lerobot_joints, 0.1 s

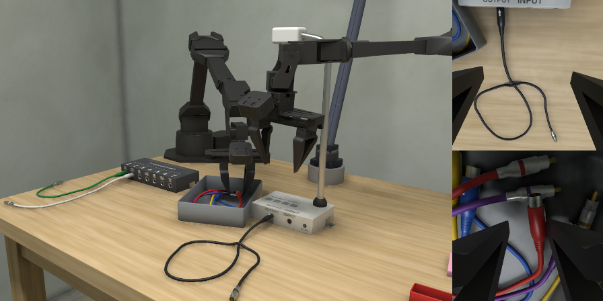R joints 58 31 83 -1 66 13, 312 -63 28, 1 -1 -100, -71 70 -1, 28. L joints 45 25 68 2 85 46, 400 120 156, 0 -5 -100, -2 100 -5, 66. Camera 1057 577 378, -72 -65 -24, -67 74 0
{"right_j1.pos": 58.5, "right_j2.pos": 30.9, "right_j3.pos": 83.2, "right_j4.pos": -0.7, "right_j5.pos": 66.0, "right_j6.pos": 13.4, "right_grip.pos": 42, "left_j1.pos": 44.9, "left_j2.pos": 24.9, "left_j3.pos": 68.0, "left_j4.pos": 2.2, "left_j5.pos": 85.0, "left_j6.pos": 46.1, "left_grip.pos": 100}

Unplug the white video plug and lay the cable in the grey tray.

{"right_j1.pos": 58.5, "right_j2.pos": 30.9, "right_j3.pos": 83.2, "right_j4.pos": -0.7, "right_j5.pos": 66.2, "right_j6.pos": 13.4, "right_grip.pos": 42, "left_j1.pos": 44.9, "left_j2.pos": 24.9, "left_j3.pos": 68.0, "left_j4.pos": 2.2, "left_j5.pos": 85.0, "left_j6.pos": 46.1, "left_grip.pos": 100}
